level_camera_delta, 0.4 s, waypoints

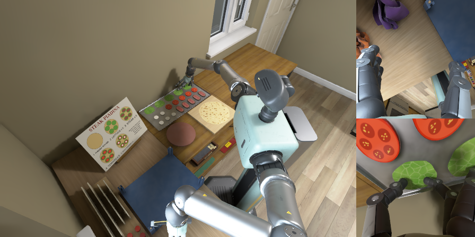R 90 1194 1400, -10 96 24, -91 0 -41, 30, tips 0 -24 144, 23 99 133, 0 23 146, -23 103 129. L 2 921 175, 0 100 0, -3 0 100, 126, tips 0 76 145, 23 -74 147, 0 -74 147, -23 -74 147. Base. Camera 1216, 1 77 64, 100 -1 0

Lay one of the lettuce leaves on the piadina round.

R501502500500500500483t500505499i500494504m500492499r500492507 L500500501500500500500 B500500500
